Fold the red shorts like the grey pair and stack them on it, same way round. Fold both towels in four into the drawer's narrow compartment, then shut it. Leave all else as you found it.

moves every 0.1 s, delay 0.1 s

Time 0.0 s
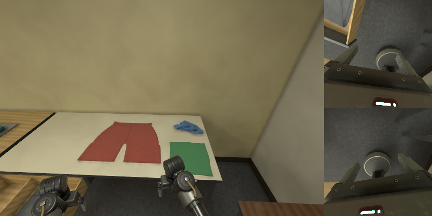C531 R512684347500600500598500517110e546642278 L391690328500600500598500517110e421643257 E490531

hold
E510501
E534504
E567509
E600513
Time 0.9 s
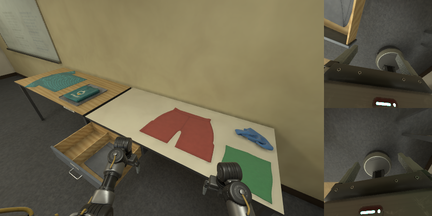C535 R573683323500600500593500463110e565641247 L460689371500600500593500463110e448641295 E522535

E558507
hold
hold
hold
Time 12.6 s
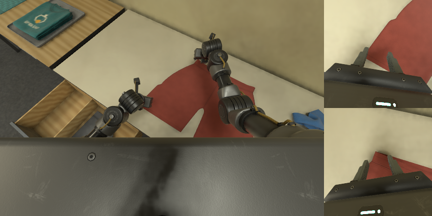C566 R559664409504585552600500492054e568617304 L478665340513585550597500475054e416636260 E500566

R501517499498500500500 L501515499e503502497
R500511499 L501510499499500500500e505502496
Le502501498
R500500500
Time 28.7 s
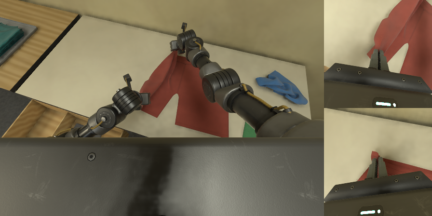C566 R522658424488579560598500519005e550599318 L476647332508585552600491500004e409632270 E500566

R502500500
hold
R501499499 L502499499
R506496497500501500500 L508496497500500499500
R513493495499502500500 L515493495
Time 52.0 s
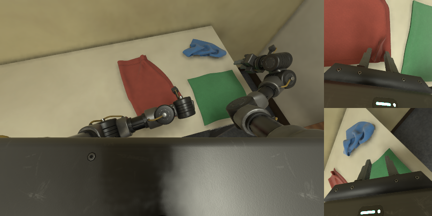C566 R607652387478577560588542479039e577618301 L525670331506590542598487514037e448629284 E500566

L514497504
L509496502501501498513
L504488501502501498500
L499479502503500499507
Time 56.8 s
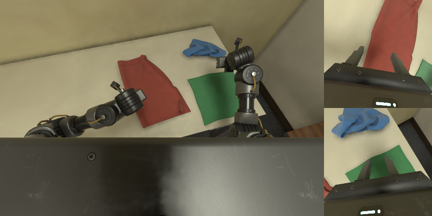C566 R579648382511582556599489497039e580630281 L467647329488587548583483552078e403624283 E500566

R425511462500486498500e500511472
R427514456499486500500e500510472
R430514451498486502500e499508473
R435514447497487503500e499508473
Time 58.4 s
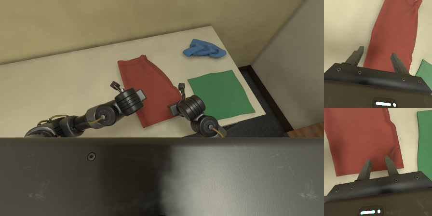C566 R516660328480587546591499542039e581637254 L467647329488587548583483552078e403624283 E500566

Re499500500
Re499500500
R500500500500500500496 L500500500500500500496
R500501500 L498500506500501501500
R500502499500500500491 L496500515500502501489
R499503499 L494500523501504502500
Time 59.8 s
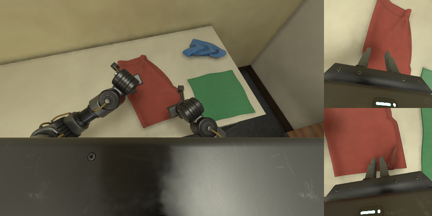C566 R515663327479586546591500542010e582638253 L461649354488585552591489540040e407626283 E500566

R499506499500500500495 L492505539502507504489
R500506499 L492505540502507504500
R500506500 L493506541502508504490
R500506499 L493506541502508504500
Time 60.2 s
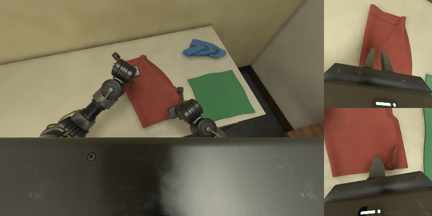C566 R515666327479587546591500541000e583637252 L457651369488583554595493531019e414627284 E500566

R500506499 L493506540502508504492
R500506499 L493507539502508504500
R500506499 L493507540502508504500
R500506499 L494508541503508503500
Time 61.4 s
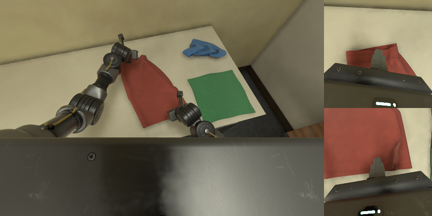C566 R515672326479587545591500541000e583638250 L453663414503576565600500496000e430616304 E500566

R501503500 L510517505
L507513502
R501501500 L505507501
R501500500
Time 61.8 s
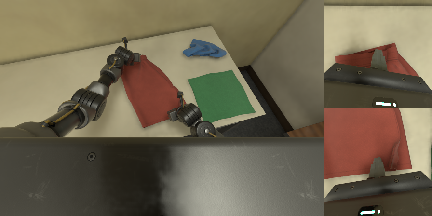C566 R516674327479587546591500542000e583638248 L456670417506574567600500491000e433614307 E500566

hold
hold
hold
Re503499502
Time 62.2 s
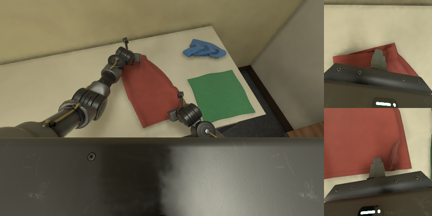C566 R516674327479587546591500541000e583638248 L457670417506574567600500491000e433614307 E500566

Re511497510
Re517495518
Re518494522
Re515493523
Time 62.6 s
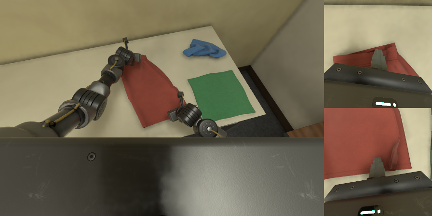C566 R516674327479586546591500541000e587637252 L457670417506574567600500491000e433614307 E500566

Re513492525
Re512491526
Re510489528
Re510487531
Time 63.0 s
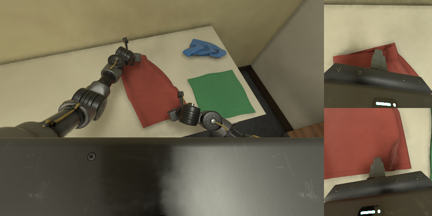C566 R516673327479586546591500541000e593633263 L457670417506574567600500491000e433614307 E500566

Re509485534
Re508483536
R501501500e507481537
R506501501e508485525 L504500502
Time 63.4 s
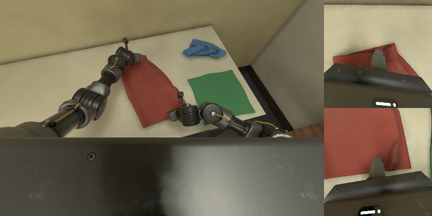C566 R516673327479586546591500541000e598627276 L457670417506574567600500491000e433614307 E500566

R511501503e510491509 L510500504
R516501504e513495499 L515500505
R519501505e515494498 L517500505
R519500505e516493498 L517500505
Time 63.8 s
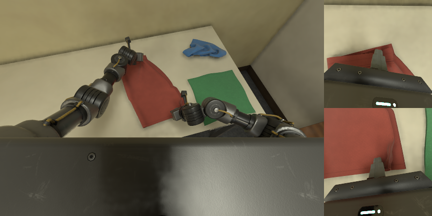C566 R521674328479586546591500541000e602622283 L461670419506574567600500491000e436612309 E500566

R519500505e516492498 L516500506
R518500506e516491498 L517501505
R518501506 L516500505
R517500506 L516499504
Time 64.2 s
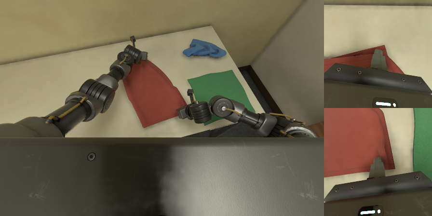C566 R528674330479587545591500542000e609619282 L467670421506574567600500491000e442608312 E500566

R516500505 L513500504
R512499505 L511500503
R509500505 L509500503
R506500505 L507500501
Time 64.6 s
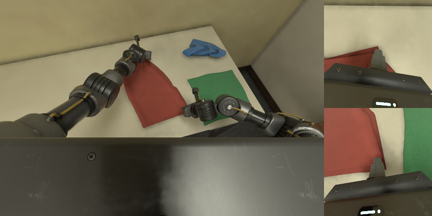C566 R533674332479586546591500542000e613617281 L472670423506574567600500491000e447603316 E500566

R504499505 L505498501
R501494507 L503494499
R499489510 L503490497
R497484514 L502487494
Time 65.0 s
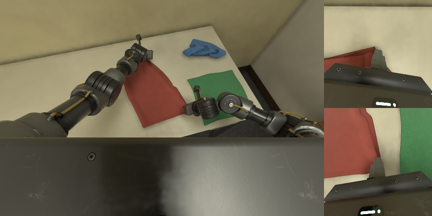C566 R535673335479586546591500542000e614616282 L474669423506574567600500491000e449602316 E500566

R496483515 L502485493
R496483515 L502485493
R497486512 L502488494
R498491508 L501492497
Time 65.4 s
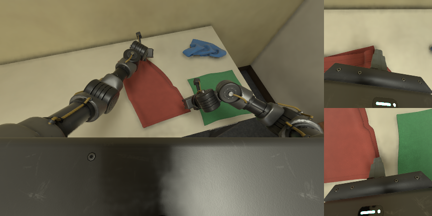C566 R534666340479586546591500542000e611614288 L475663420506574567600500491000e446608312 E500566

R499496503
L500499500
hold
hold
R498499503499497499510 L497498495498497498510
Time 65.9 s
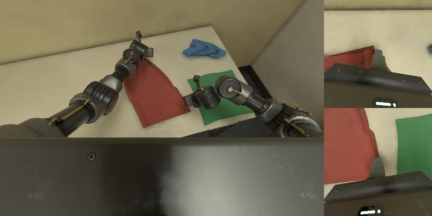C566 R533665341479586546591500542000e609613291 L475662419506574567600500491000e445609311 E500566

R495497506499495497509 L493496489497494496509
R494495509499493496500 L490495485496491495500
R493495508499492496504e490491520 L489496483496490495504
R493495509499491495500e492486523 L489495483496489494500
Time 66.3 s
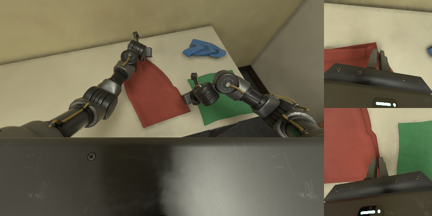C566 R532663344479588543588498548008e606612295 L473661415504577564600495499008e443612308 E500566

R493495509499491495508e492481527 L490496481496488494512
R492495510499491495500e492478528 L489495481495488494500
R492496510499490494506e491477527 L488496480495487494506
R492495511499489494500e490476527 L488495480495486493500
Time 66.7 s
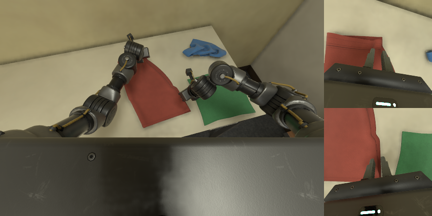C566 R528662347480590540581493558023e603606304 L468659408501580560598487515026e442617302 E500566

R491495511499489494506e489475526 L488496478494486493507
R491495510498489494500e487476525 L489496478494486492500
R491495511498488494507e486474524 L489496478494485492507
R491496510498488493500e485475523 L490497478494484492500
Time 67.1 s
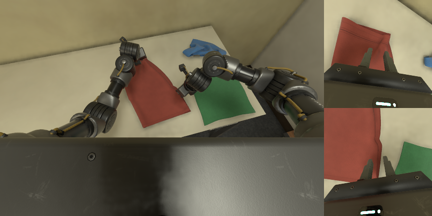C566 R525660352482592535570487570036e599596314 L464657399499584554591479535039e441621297 E500566

R490497511499488493507e483475522 L490497477494484492508
R489497510499488493500e482482517 L492498477494484492500
R489497510499487493506e481485514 L493499477493484492503
R489498509498487493500e481484514 L494499478493483493500
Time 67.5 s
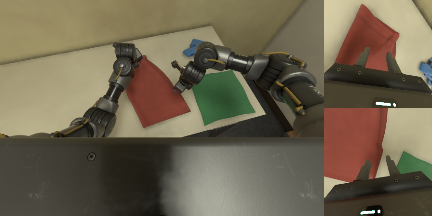C566 R521659356485594531556483581049e593587322 L460656390498588547579473555051e441624293 E500566

R490499509498487494503e481480515 L495500478493482494503
R490500509497487495500e482483512 L496501478494482495500
R490500508497486495500 L496501479494482496500
R490501508496486495500 L496502479494481496500
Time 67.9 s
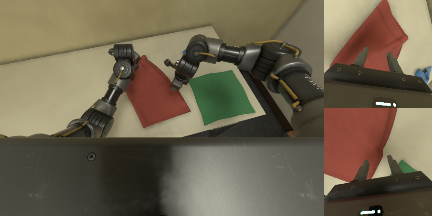C566 R517659359487596525539482590053e585581328 L458656382495592538561473574054e438626292 E500566

R490501507496486496504 L496503479493481495504
R490501508496486496500 L496503479493482495500
R489502507497486496503 L496503479494482495500
R489503506497487496500 L497504479494482496500
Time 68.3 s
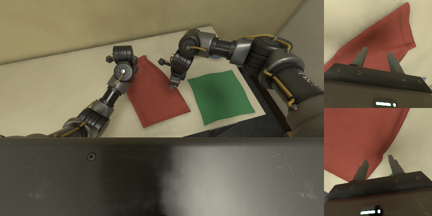C566 R513659362489598518520485597060e578578330 L457657374493596528539477589058e434625292 E500566

R490503506497487496500 L498505480494482496504
R490503505496487496500 L498505481494483496500
R490504505496487496504 L498505481494483496500
R491504505497488496500 L499506482494484496500
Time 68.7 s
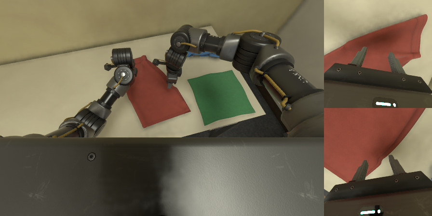C566 R509661365491599511502489599064e569576332 L456659366492598520515482597062e430626291 E500566

R491504505497489497500 L499506483494484496504
R491504504497489497500 L500507484495485496500
R492505504497489497503 L500507485495486496500
R492505503498489497500 L501507486495486497500
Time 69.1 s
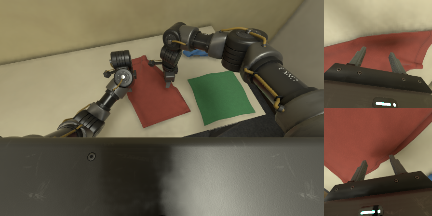C566 R506663366494600506486494599067e559574332 L456662359495599511493489599066e429626290 E500566

R492505503498490497500 L501506486495487497503
R492505502498491497500 L501506487496487497500
R494505503498492497503 L502506488496488497500
R494505502498492497500 L502506490497489497500
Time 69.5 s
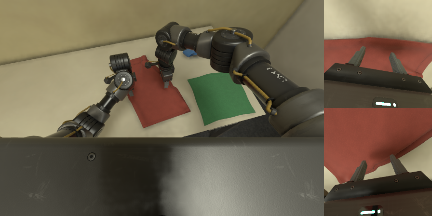C566 R503665367498600502472498596070e549573331 L456664354498600504475495597069e428627288 E500566

R495504502498493498500 L502506491497491498500
R496502501
L501501498
L501500500500500500500
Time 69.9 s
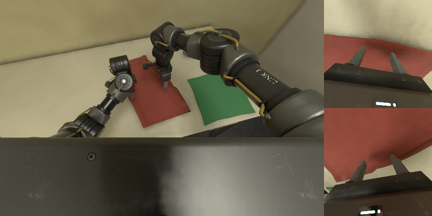C566 R501666368500600500465500594070e540573329 L457666351500600501465499594069e429628287 E500566

hold
hold
R500507499 L500506500
R501514499 L501513500
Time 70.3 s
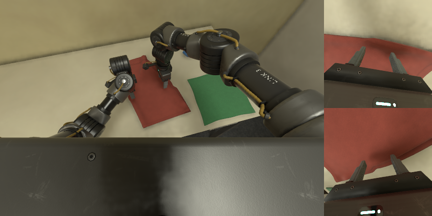C566 R501666368500600500465500594070e540573329 L457666351500600501465499594069e429628287 E500566

R502518499 L502518500
R502517501 L502517501
R501511501 L501511501500500500500
hold
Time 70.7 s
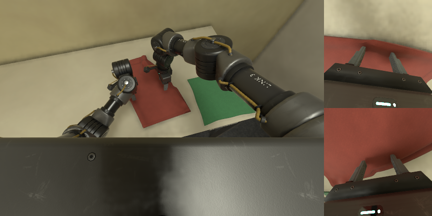C566 R501673368500600500465500594070e537576327 L457673352500600501465499594069e432629285 E500566

L500500500
hold
hold
R500501500 L500501500
R500503500 L500503500
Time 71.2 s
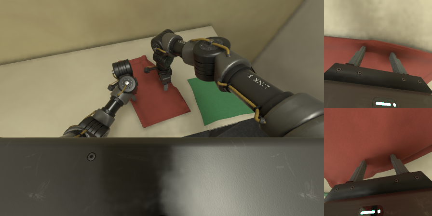C566 R501673368500600500465500594070e536577327 L458673352500600501465499594069e433629284 E500566

R500505499 L500505500
R500505500 L500505500
R500505500 L500506500
R500505500 L500506500
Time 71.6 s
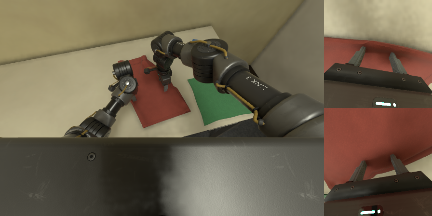C566 R502675368500600500465500594070e535578326 L458675352500600501465499594069e434630284 E500566

R500506500 L500506499
R500506500 L500506499
R500499500 L500500500
hold
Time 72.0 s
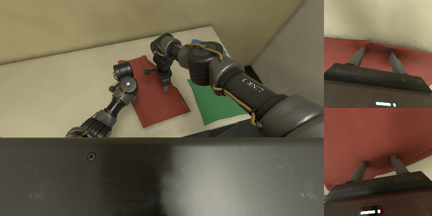C566 R501677369500600500465500594070e532579325 L458676352500600501465499594069e436630284 E500566

hold
hold
hold
hold
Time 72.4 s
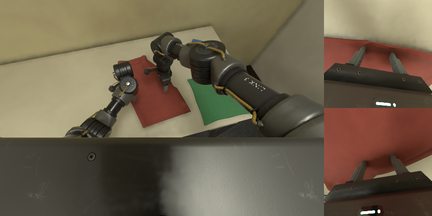C566 R501676368500600500465500594070e534579325 L458676352500600501465499594069e435630284 E500566

R500501500
R500502500 L500502500
R500502500
R500502500 L500502499
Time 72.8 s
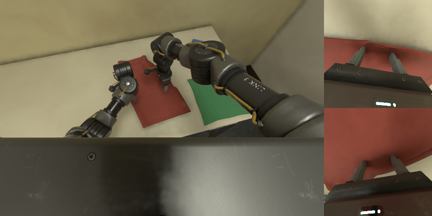C566 R501676368500600500465500594070e533579325 L458676352500600501465499594069e435630284 E500566

L500503500
R500503500 L500503500
R500503500500499500493 L500503500500500500494
hold
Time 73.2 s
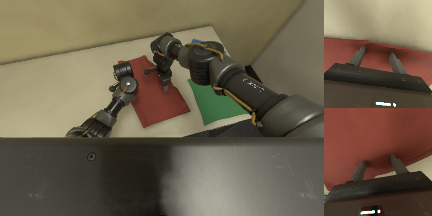C566 R501676368500600500465500594070e533579325 L458676352500600501465499594069e436630284 E500566

hold
hold
R500503500500500500493 L500503500499500500494
hold
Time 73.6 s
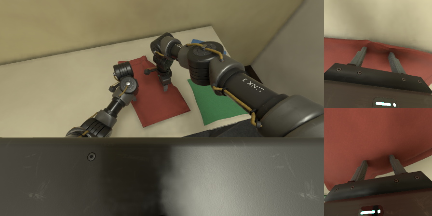C566 R501676369500600500465500594058e532579325 L458676352500600501465499594058e436630284 E500566

R500503500500500500494 L500503500500500500493
hold
R500503500500500500494 L499504500500500500494
hold
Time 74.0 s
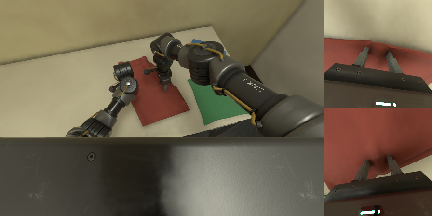C566 R501676369500600500465500594047e533579325 L458676352500600501465499594047e436630284 E500566

R500503500499500500493 L500503500499500500493
R500504500
R500504500500500500494 L499504500500500500493
hold
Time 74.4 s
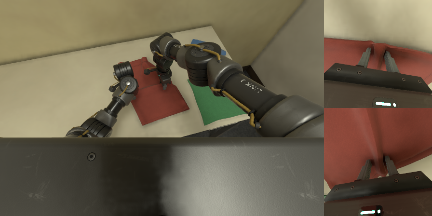C566 R501676369500600500465500594035e531579324 L458676352500600501465499594035e436630284 E500566

R501503500500500500493 L500504500500500500493
hold
R500503500500500500492 L499503500499500500493
hold
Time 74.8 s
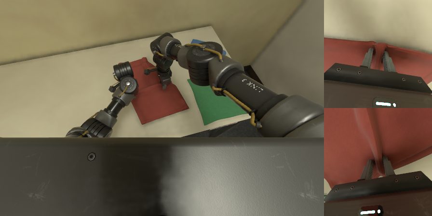C566 R501676369500600500465500594024e532579325 L458676352500600501465499594024e436630284 E500566

R500504500500500500493 L500504501500500500493
hold
R500504500499500500492 L499503500500500500492
R500503500
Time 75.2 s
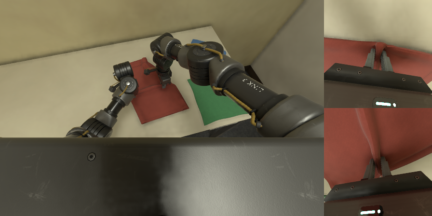C566 R501676369500600500465500594013e532579325 L458676352500600501465499594016e436630284 E500566

R501503499500500500494 L499503500500500500492
R501504499 L500504500
L500504500500500500493
R501503499 L500503500499500500493
